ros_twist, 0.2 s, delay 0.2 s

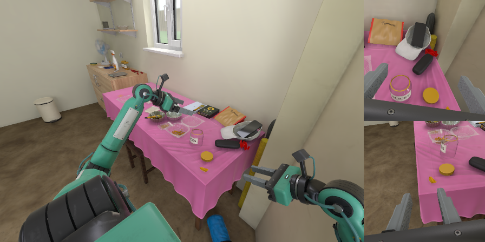R 501 165 208, 4 89 -46, 100 -1 7, 39. L 537 532 302, 83 -33 -46, -37 -93 1, 110. Camera 113 70 618, 56 64 -53, 75 -66 0

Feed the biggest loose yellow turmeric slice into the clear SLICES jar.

right_twist: {linear: {x: 0.039, y: 0.175, z: -0.135}, angular: {x: -0.27, y: 0.05, z: 0.25}}
right_gripper: {position: 0.039}
left_twist: {linear: {x: 0.078, y: 0.030, z: -0.145}, angular: {x: 0.11, y: 0.31, z: 0.08}}
left_gripper: {position: 0.110}
